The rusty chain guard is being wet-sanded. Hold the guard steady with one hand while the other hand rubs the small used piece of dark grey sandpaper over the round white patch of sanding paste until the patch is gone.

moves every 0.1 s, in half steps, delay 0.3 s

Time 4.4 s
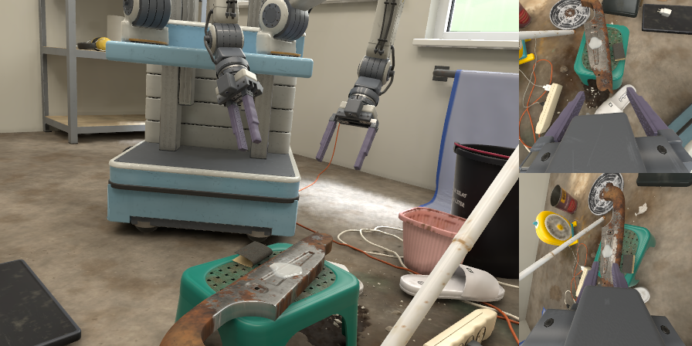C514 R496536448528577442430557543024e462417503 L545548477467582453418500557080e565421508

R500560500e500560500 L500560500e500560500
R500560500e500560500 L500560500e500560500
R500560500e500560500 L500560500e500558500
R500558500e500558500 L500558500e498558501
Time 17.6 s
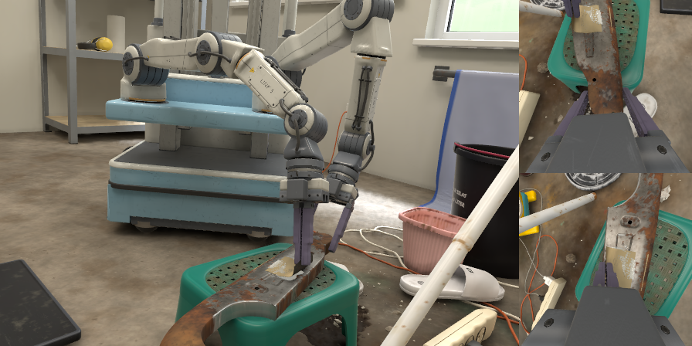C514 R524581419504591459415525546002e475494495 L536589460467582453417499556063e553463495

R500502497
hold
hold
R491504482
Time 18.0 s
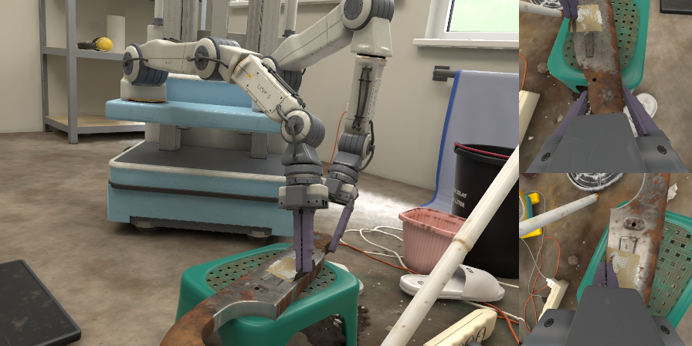C514 R524583417506590458416527546002e474496494 L536589460467582453417499556063e553463495

R481506469
R488506484
R502506516
R516504546
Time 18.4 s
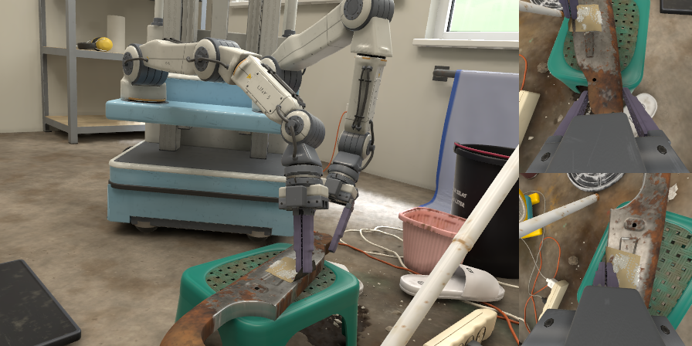C514 R524583416506590458416528546002e474497494 L536589460467582453417500556063e553463495

R519504556
R502504532
R483504498
R464504467
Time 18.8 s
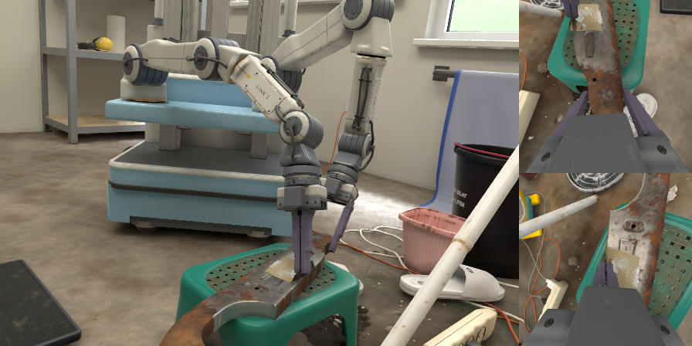C514 R524583417507590457416528546002e474497494 L536589460467582453417500556063e553463495

R458504457
R474504483
R494504518
R511504550
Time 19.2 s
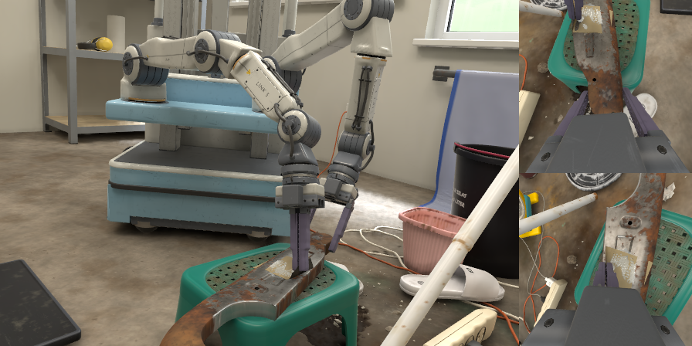C514 R522583417507590458416528546002e474493494 L536589460467582452417500556063e553463495

R516504559
R500504533
R480504498
R464504467
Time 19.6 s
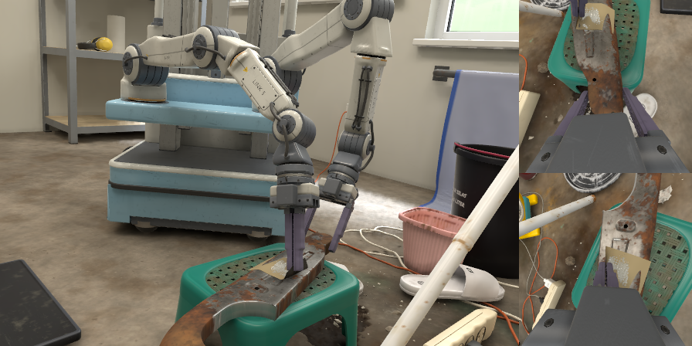C514 R521583419507590457416528546002e473491494 L536589460468582452417500556063e553463495

R458504457
R474504483
R492504519
R511504550
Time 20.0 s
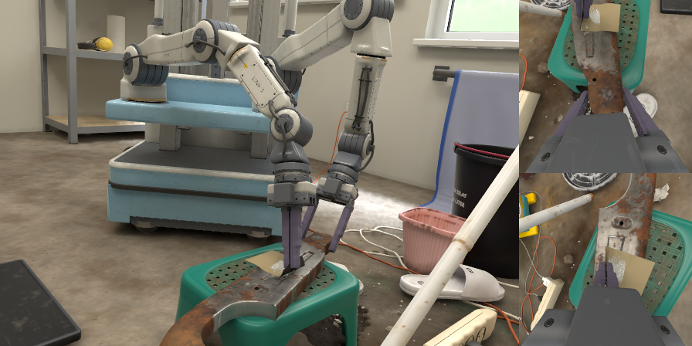C514 R518583419507590458416528546002e473488494 L536589460468582452417500556063e553463495

R516504559
R502504532
R482504496
R472504464
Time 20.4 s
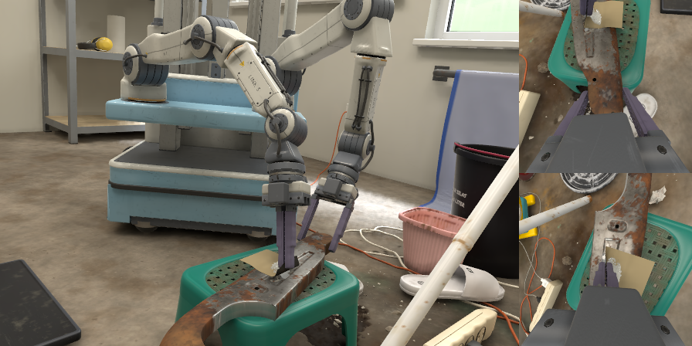C514 R517583421507590457416528546002e472486494 L536589460468582452417500556063e553463495

R473504450
R493504472
R515504506
R534504537
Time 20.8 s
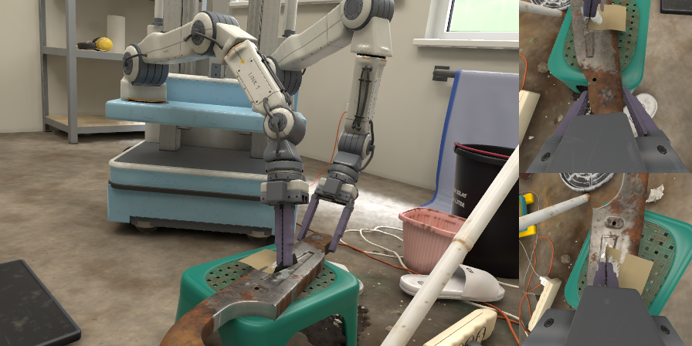C514 R515583421507590458416528546002e472484494 L536589460468582452417500556063e553463495

R540504545
R526504520
R506504482
R491504453
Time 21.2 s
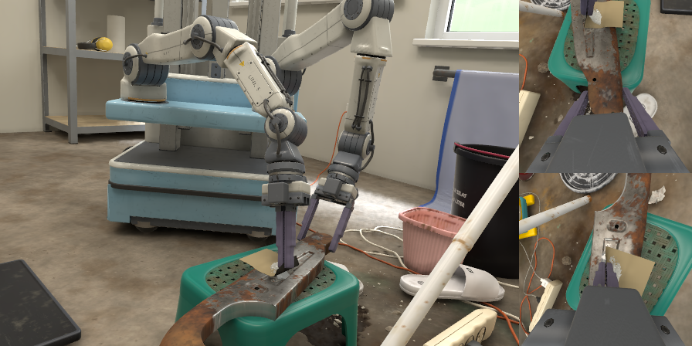C514 R517583421506590457416528546002e472486494 L536589460468582452417500556063e553463495

R484504444
R499504470
R517504505
R536504536
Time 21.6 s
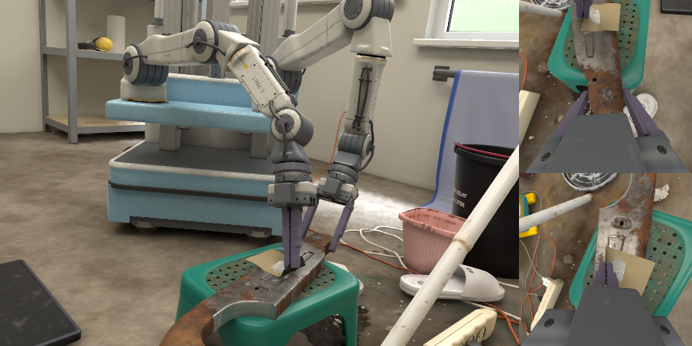C514 R519583419506590458416527546002e473488494 L536589460468582452417500556063e553463495

R540504545
R525504519
R506500488
R487482480504502505500
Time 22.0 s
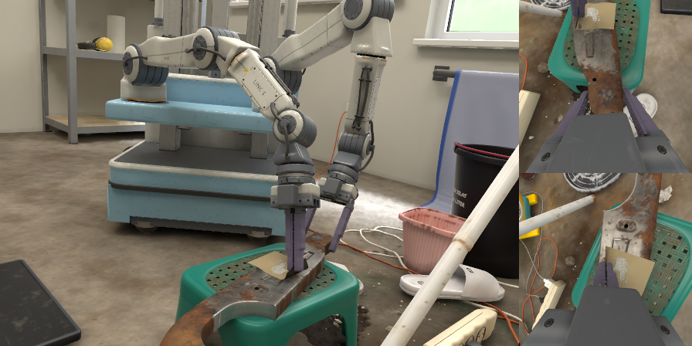C514 R521583419506590457416528546002e473491494 L536589460468582452417500556063e553463495

R475460494506502511500
R457448526509504518500
R436448551513506523500
R419464569515506526500
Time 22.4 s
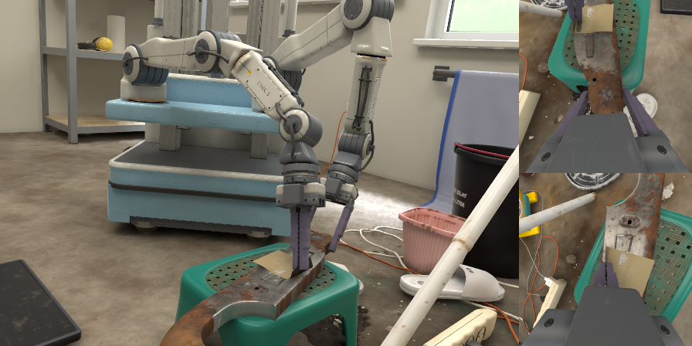C514 R522582419505591458415526547002e474493494 L536589460468582452417500556063e553463495

R413478574515506526500
R416492571514506524500
R426498564513506520500
R448502544510504515500
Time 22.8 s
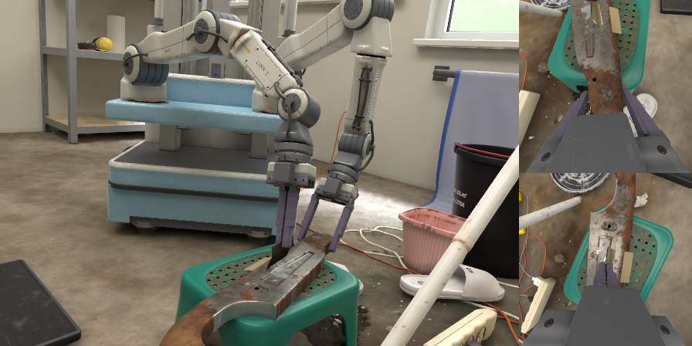C514 R513575426494593464414513550002e473483496 L536589460468582452417500556063e553463495

hold
R489500509
hold
hold
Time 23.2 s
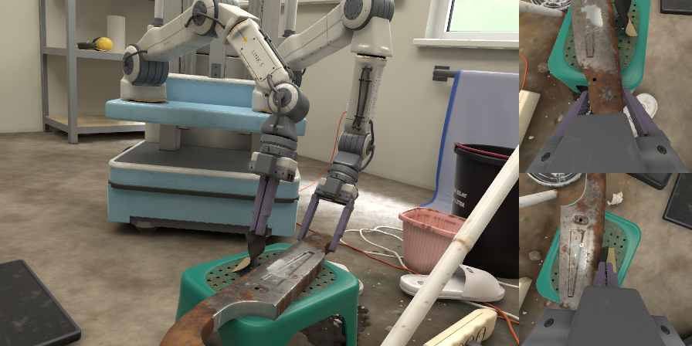C514 R502574435483594470415501552002e471473498 L536589460468582452417500556063e553463495

hold
R519492485499498498500
R540484466499496498500
R562486449499492498500
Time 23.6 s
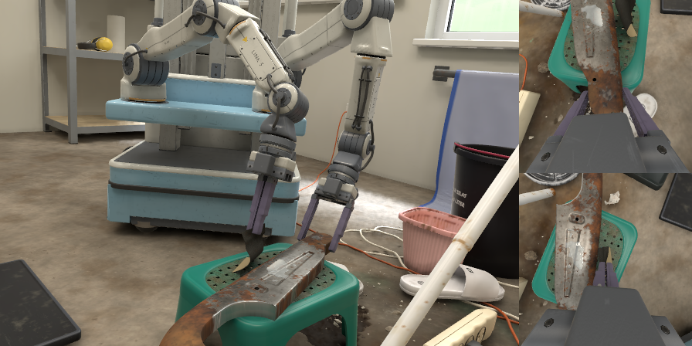C514 R501574436482594471415500553002e471473499 L536589460468582452417500556063e553463495

R573494437498490497500
R569510443495492491500
R560522453491494482500
R547530463486496476500
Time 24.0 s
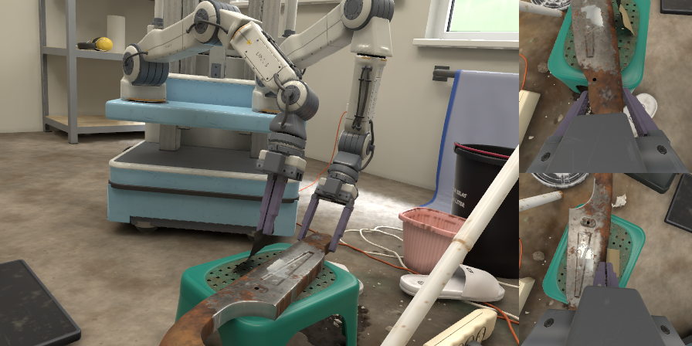C514 R507572431483594470414500551002e473477498 L536589460468582452417500556063e553463495

R539534469483498472500
R533536474485500474500
R528536478487500474500
R520534480490500480500
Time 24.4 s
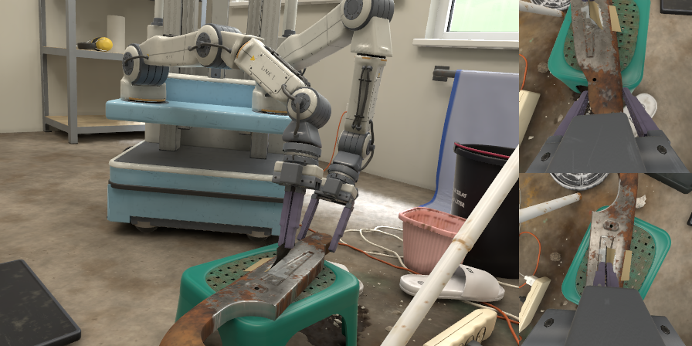C514 R516576423492594465413510548002e475490495 L536589460468582452417500556063e553463495

R510530477493500485500
R496520465
R483512455
R486504476499500498500
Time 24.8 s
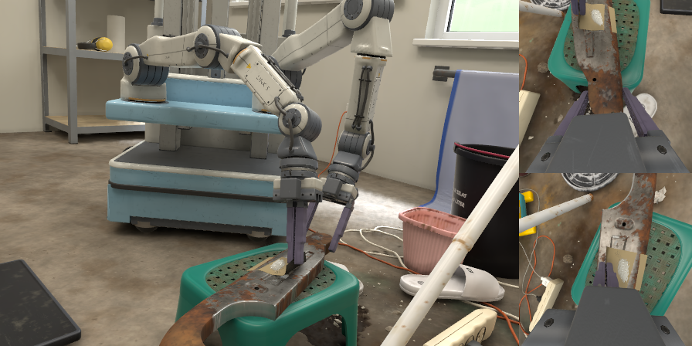C514 R521581419504591459415525546002e474490494 L536589460467582452417499556063e553463495

R499504511
R514504547
R522504564
R509504541
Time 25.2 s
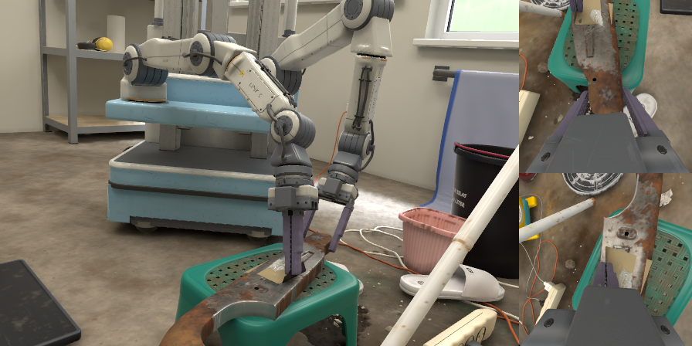C514 R519583414507591458416528546002e472494492 L536589460467582452417499556063e553463495

R487504503
R467504468
R456504451
R470504475
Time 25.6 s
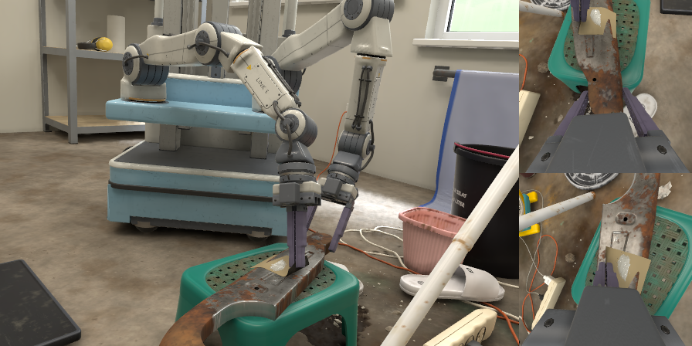C514 R521583421506590457416528546002e474489495 L536589460468582452417500556063e553463495

R491504512
R512504547
R520504564
R508504542
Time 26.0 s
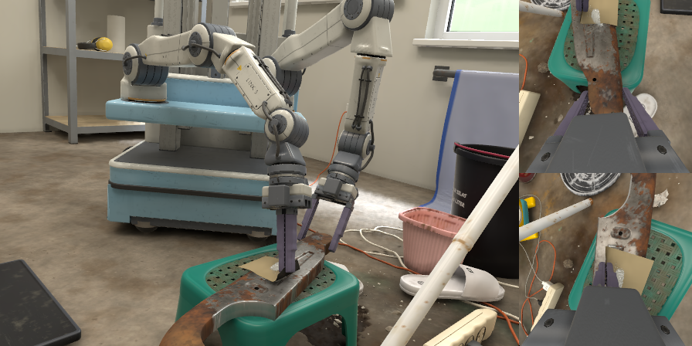C514 R516583416507590458416528546002e471490492 L536589460468582452417500556063e553463495

R487504503
R467504468
R456504451
R469504474
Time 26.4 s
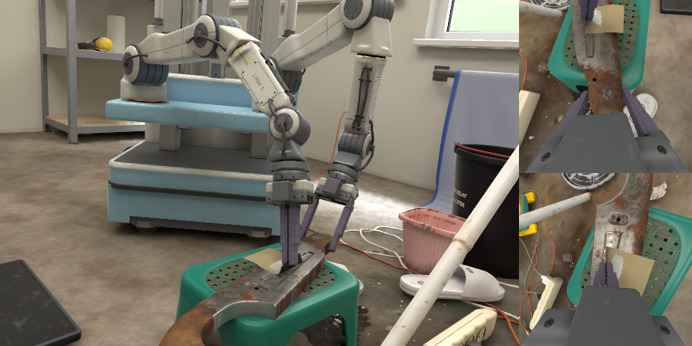C514 R518583423506590457416528546002e473485495 L536589460468582452417500556063e553463495

R491504512
R512504547
R521504565
R508504542
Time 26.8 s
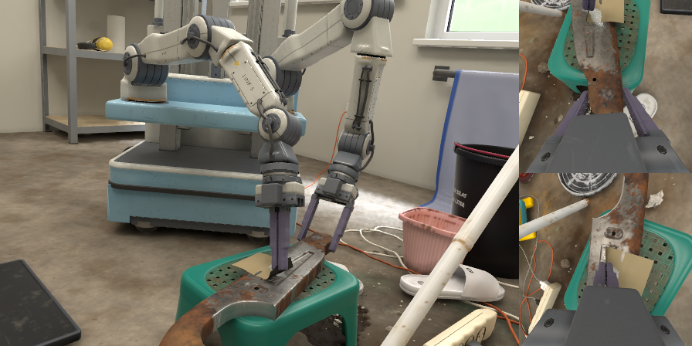C514 R513583417507590458416528546002e470486492 L536589460468582452417500556063e553463495

R488504504
R473504465
R468504444
R486504463
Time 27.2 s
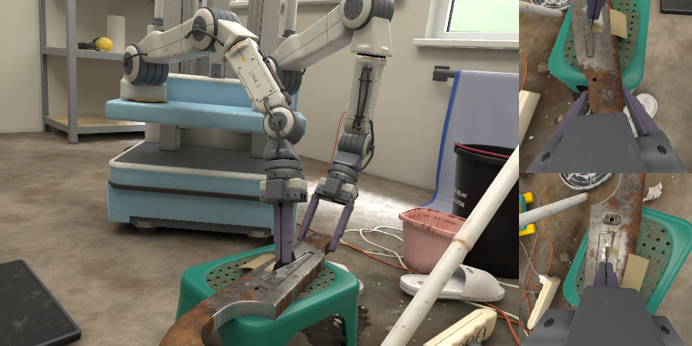C514 R515583425506590457416528546002e472481495 L536589460468582452417500556063e553463495

R510504500
R531504536
R544504552
R531504529
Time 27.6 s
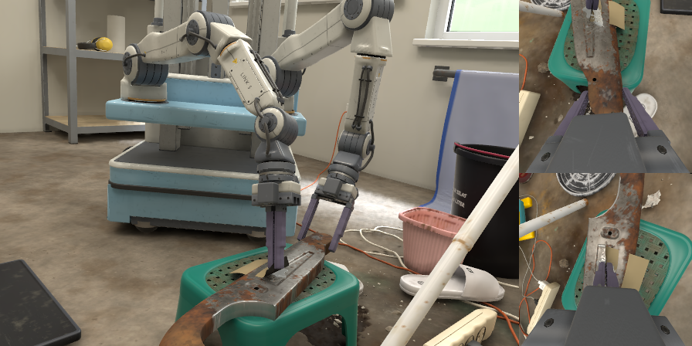C514 R512583418506591458416527546002e470484492 L536589460468582452417500556063e553463495

R508504491
R488504456
R480504439
R493504462
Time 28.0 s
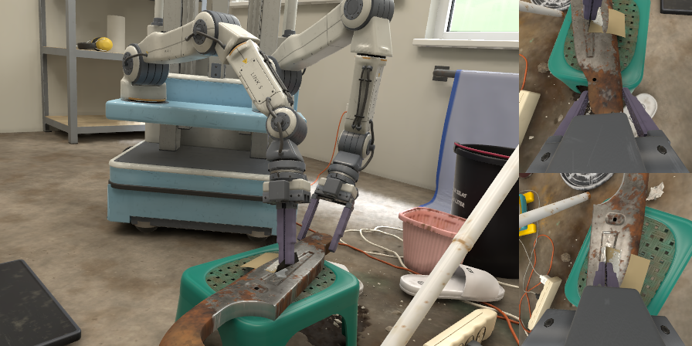C514 R517583423506590457416527546002e473483495 L536589460468582452417500556063e553463495

R513504500
R533504535
R541502552
R529502531
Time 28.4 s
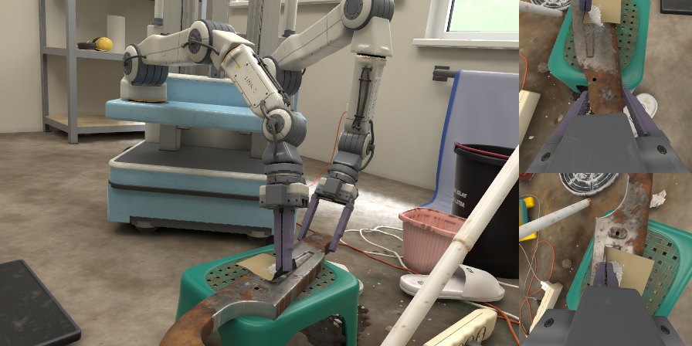C514 R515583416506591458416527546002e471488492 L536589460468582452417500556063e553463495

R508502494
R491486479504500505500
R479466486506502511500
R467448516510504515500
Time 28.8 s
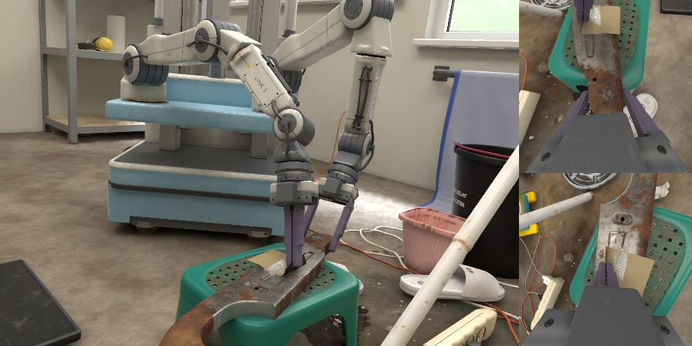C514 R520583422506590458416527546002e474487495 L536589460468582452417500556063e553463495

R449444542512506521500
R434458562514506524500
R425474569515506526500
R425490569514506524500
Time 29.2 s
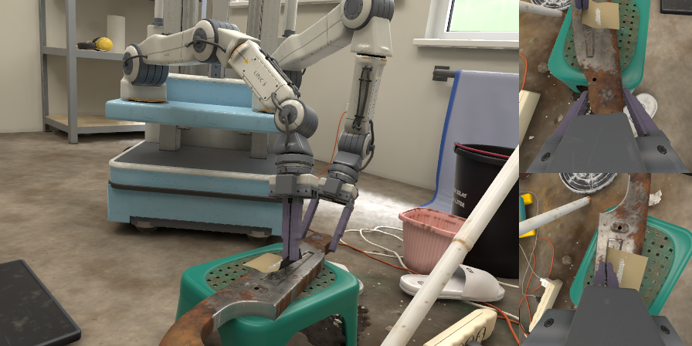C514 R517578421501592461415521548002e473487494 L536589460468582452417500556063e553463495

R431498564513506523500
R452502548
hold
R489500511502502503500
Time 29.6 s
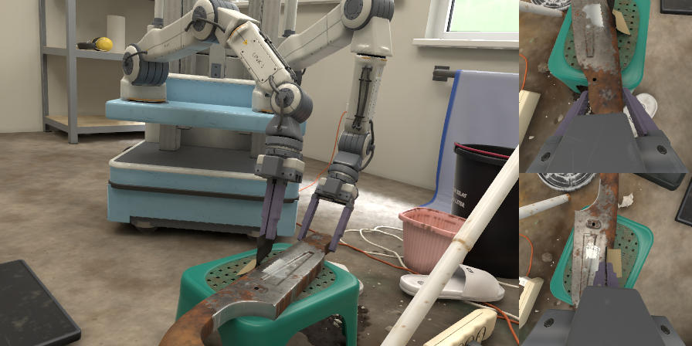C514 R506574431488594468415507551002e472476497 L536589460468582452417500556063e553463495

hold
R498500501501500502500
hold
hold
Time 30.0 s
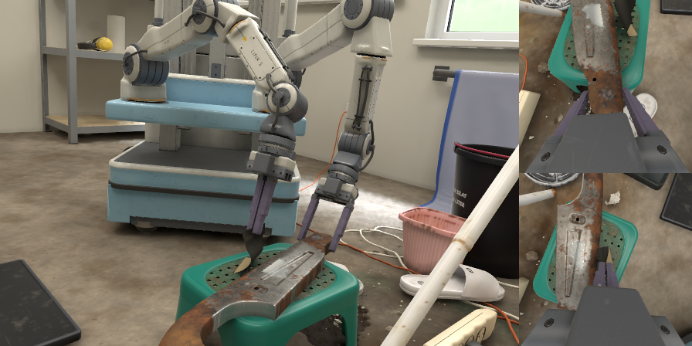C514 R501574436482594471415501553002e471473499 L536589460468582452417500556063e553463495

hold
R521492481500498500500
R543484464499494498500
R562486446499492498500
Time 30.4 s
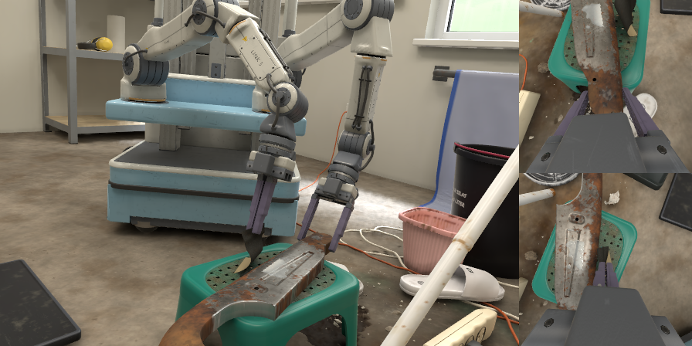C514 R501574436482594471415500553002e471473499 L536589460467582452417500556063e553463495

R570492440498492497500
R568506444498492494500
R560516453493494488500
R550526460488496479500
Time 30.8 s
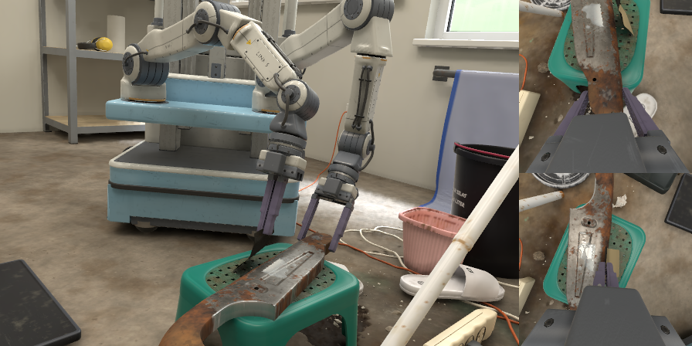C514 R507572430483594470414500550002e473478498 L536589460467582452417500556063e553463495

R542532467485498474500
R538536470485500471500
R531536475486500473500
R524534479487500477500
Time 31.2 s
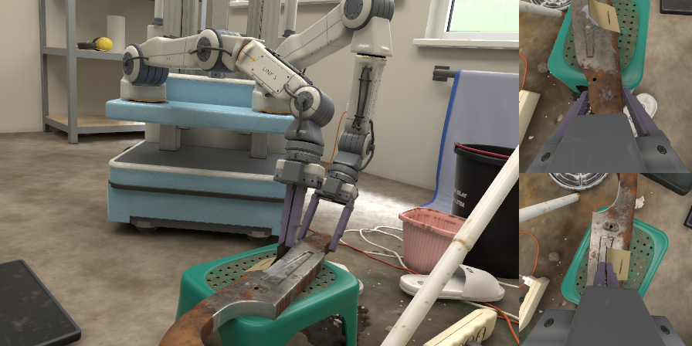C514 R517575423490594467413508548002e475492495 L536589460467582452417499556063e553463495

R514530479489500483500
R502524473494500489500
R486516460
R483508462
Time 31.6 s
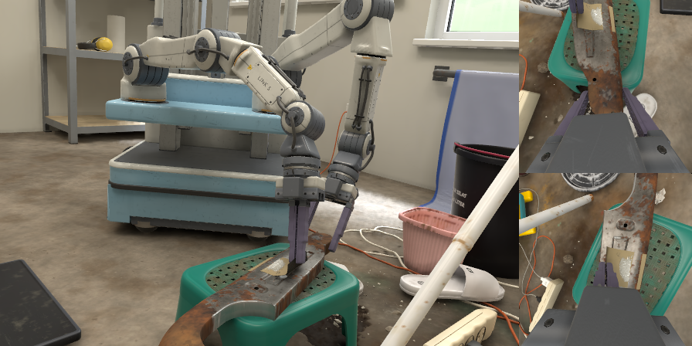C514 R521581419503591460415524547002e474492494 L536589460467582452417499556063e553463495

R493504491499500498500
R509502528
R522502557
R521502555
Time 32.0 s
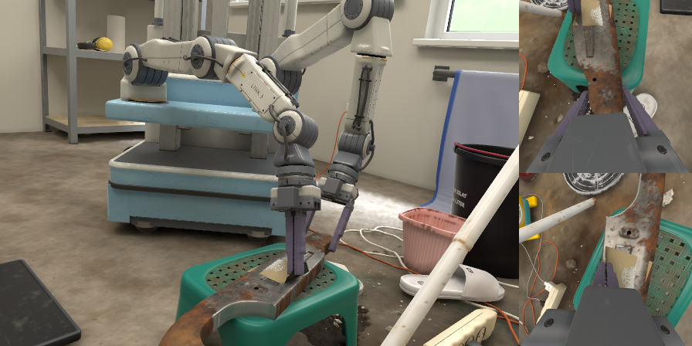C514 R520583414506591458416527546002e473496492 L536589460467582453417499556063e553463495

R500502520
R478502482
R463502453
R464502454
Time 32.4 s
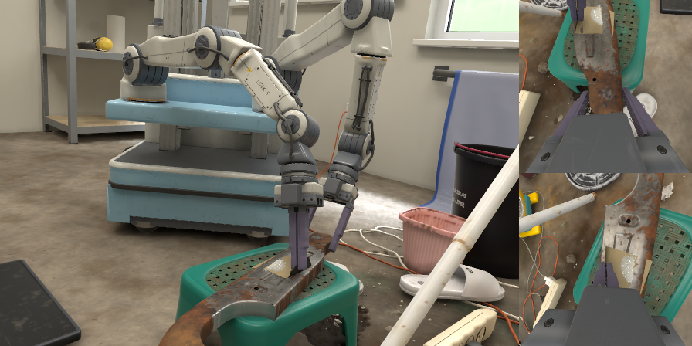C514 R522583420506590457416528546002e474491495 L536589460467582452417500556063e553463495

R483502488
R504502528
R519502556
R519502554
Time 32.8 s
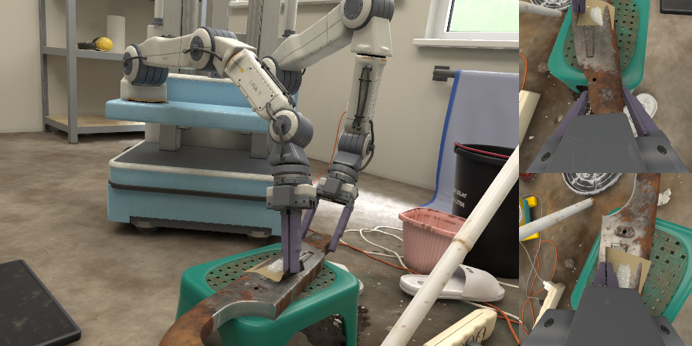C514 R518583415507590458416528546002e472492492 L536589460468582452417500556063e553463495

R500502520
R480502480
R463502453
R464502454
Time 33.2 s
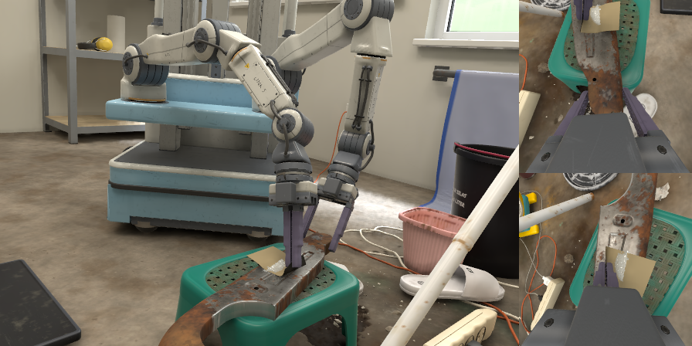C514 R520583422506590457416528546002e473487495 L536589460468582452417500556063e553463495

R483502488
R504502528
R521502555
R518502552
